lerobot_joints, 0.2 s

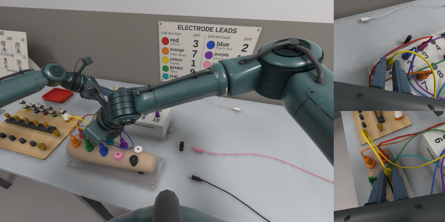R joints 98 -1 -105 96 63 -39 50, 409 219 130, 29 63 -72, 91 -42 -1, 13. L joints 79 52 -85 76 118 -45 -46, 623 224 119, 43 -63 -65, -82 -57 1, 13. Torso joints 329. Base. Head 0 42. Camera 113 0 483, 74 0 -67, 0 -100 0
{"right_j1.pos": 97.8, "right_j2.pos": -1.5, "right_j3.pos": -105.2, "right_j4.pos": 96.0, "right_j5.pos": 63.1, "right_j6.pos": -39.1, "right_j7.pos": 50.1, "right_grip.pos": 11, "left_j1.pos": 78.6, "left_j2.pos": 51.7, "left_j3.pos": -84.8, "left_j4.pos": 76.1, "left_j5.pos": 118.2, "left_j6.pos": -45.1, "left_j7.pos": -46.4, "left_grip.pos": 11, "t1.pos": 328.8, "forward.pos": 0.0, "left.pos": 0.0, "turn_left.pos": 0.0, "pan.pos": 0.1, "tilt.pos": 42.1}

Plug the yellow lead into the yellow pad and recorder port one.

{"right_j1.pos": 97.2, "right_j2.pos": -1.7, "right_j3.pos": -105.5, "right_j4.pos": 95.6, "right_j5.pos": 62.6, "right_j6.pos": -38.9, "right_j7.pos": 50.2, "right_grip.pos": 0, "left_j1.pos": 78.0, "left_j2.pos": 51.5, "left_j3.pos": -84.7, "left_j4.pos": 75.8, "left_j5.pos": 118.3, "left_j6.pos": -44.9, "left_j7.pos": -47.0, "left_grip.pos": 0, "t1.pos": 328.7, "forward.pos": 0.0, "left.pos": -0.1, "turn_left.pos": 0.0, "pan.pos": 0.0, "tilt.pos": 42.1}
